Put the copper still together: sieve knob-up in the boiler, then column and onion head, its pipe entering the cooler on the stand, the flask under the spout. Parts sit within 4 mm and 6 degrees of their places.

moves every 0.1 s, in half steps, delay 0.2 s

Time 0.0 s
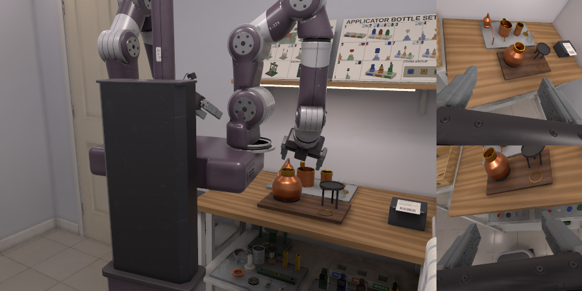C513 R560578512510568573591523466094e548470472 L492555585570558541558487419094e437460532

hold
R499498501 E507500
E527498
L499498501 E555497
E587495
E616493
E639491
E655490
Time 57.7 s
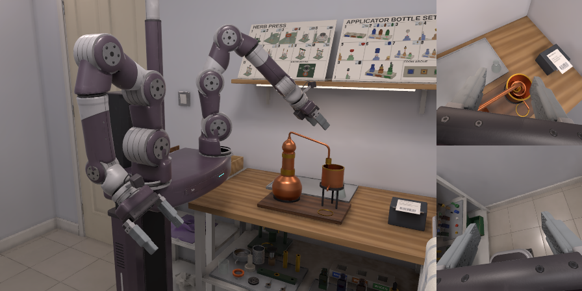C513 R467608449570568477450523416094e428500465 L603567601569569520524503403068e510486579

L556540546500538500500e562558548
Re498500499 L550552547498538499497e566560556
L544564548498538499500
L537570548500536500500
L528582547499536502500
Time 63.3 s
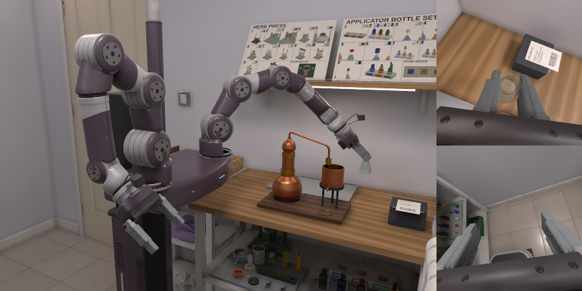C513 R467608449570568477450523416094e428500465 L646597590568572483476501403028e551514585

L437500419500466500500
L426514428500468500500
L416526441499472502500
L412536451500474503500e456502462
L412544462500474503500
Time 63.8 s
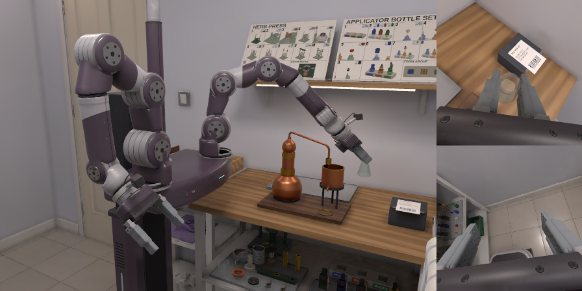C513 R467608449570568477450523416094e428500465 L631596569570571506508501400028e536511570

L412552472499474502500
L411562484499476502500
L412568497502476501500e488520475
L419572514500476500500e507520476
Re502500504 L431576529499476502500e518526478
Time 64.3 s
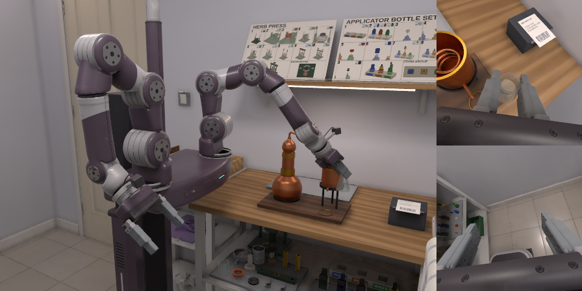C513 R467608449570568477450523416094e428500465 L608609561567571523531502405028e527515562

L449576548499474502500
L469568561500474503500
L487548557500478500500
L499530543500486500500
L503512524
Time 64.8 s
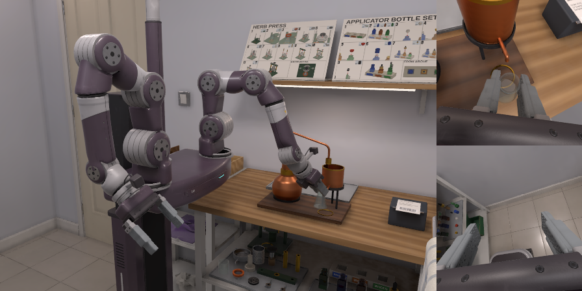C513 R467608449570568477450523416094e428500465 L594627572559571537552502414028e533524561

L501504508500498500500
hold
hold
L518498498
L535502495
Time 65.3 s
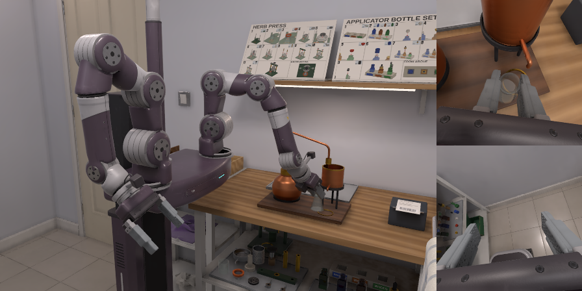C513 R467608449570568477450523416094e428500465 L594630576558571540556502417028e534525561

L539508496
L534512497
L520514499500500500500
L506512499
L497506500
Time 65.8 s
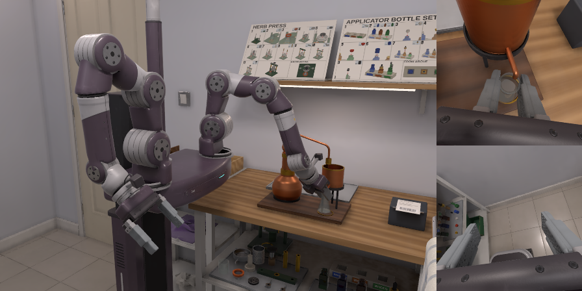C513 R467608449570568477450523416094e428500465 L602632575557571540556502417028e540529561

L497502500
L499502502500500500500
hold
L500500500
hold
hold
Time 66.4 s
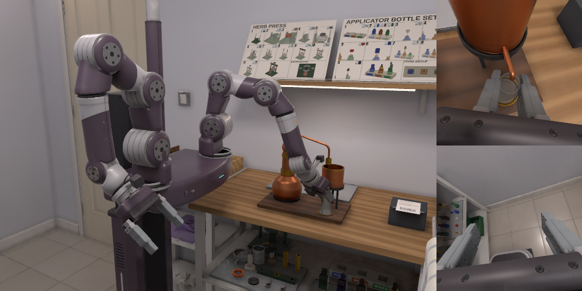C513 R467608449570568477450523416094e428500465 L602633575557571541556502417028e540530560

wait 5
L500498500500500500518
hold
hold
L499500502
hold
hold
hold
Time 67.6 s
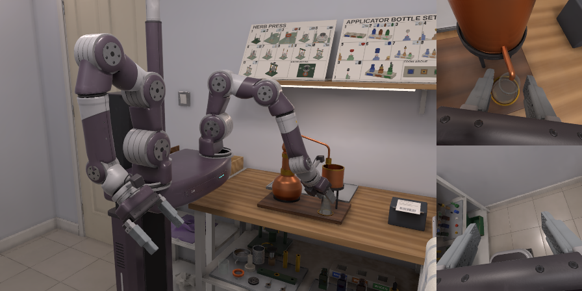C513 R467608449570568477450523416094e428500465 L602633575557571541556502417046e540530560

hold
hold
L500500503
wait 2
L497496500
L487486494
L477474484500500500513
L466458469
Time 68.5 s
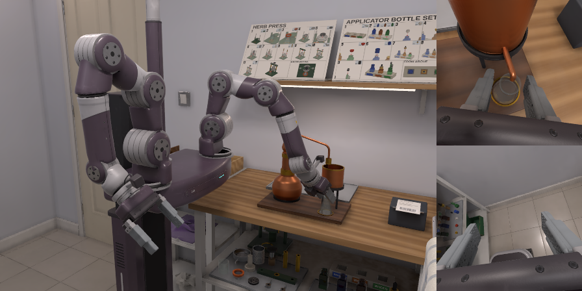C513 R467608449570568477450523416094e428500465 L602633575557571541556502417046e539529560

L461444455500500500531
L466440440
L475442434
L484454442
L492470460
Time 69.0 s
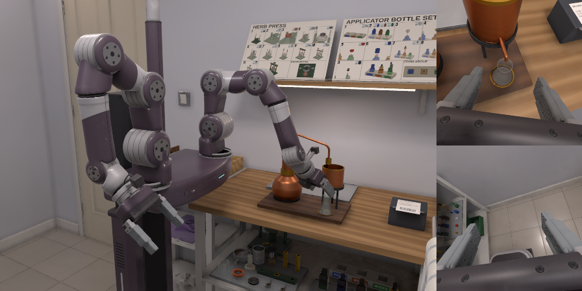C513 R467608449570568477450523416094e428500465 L594620563558571540556502417080e530517555

L498486479
L499494494
hold
hold
hold
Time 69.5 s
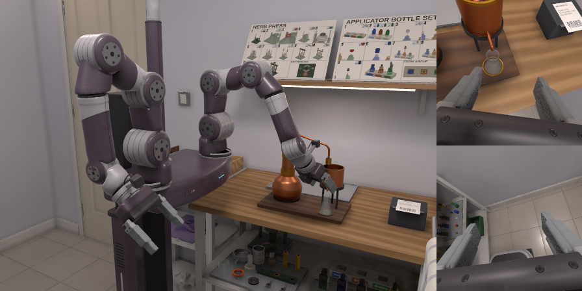C513 R467608449570568477450523416094e428500465 L592614556558571541556502417080e528514552

hold
hold
hold
hold
hold
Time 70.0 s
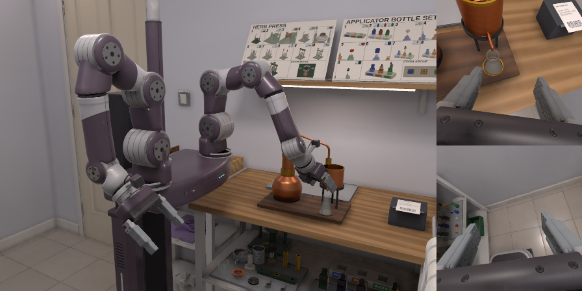C513 R467608449570568477450523416094e428500465 L592614556558571541556502417080e528514552

hold
hold
